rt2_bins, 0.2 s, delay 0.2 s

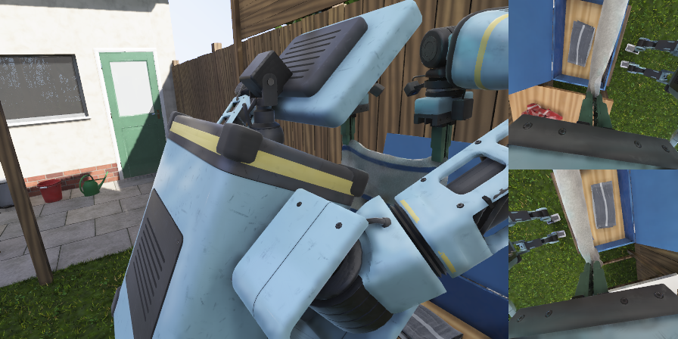R 446 -124 613, 7 0 -100, 100 0 7, 4. L 440 125 612, 7 0 -100, -100 1 -7, 4. Base. Camera -154 -468 776, 43 86 -28, 89 -46 -6

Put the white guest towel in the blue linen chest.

0 131 130 117 128 128 128 246 131 130 118 128 128 128 245 128 128 128
